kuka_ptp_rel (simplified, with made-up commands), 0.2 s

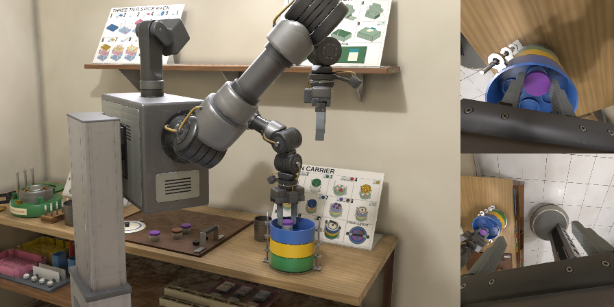R joints 151 34 -121 118 -74 46 -154, 414 -263 515, 0 0 -100, -64 -77 0, 110. L joints 93 6 -117 79 -65 8 -112, 560 86 148, 0 0 -100, 99 -11 0, 41. Torso joints 813. Camera -431 -1314 715, 47 86 -19, 88 -48 0

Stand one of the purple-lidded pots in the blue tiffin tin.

R: PTP_REL {A1 -0.09, A2 -0.24, A3 0.07, A4 -0.13, A5 0.04, A6 0.04, A7 0.12}
L: PTP_REL {A1 -0.30, A2 0.01, A3 -0.17, A4 -0.33, A5 0.26, A6 -0.08, A7 -0.27}
L: GRIP(31.2)
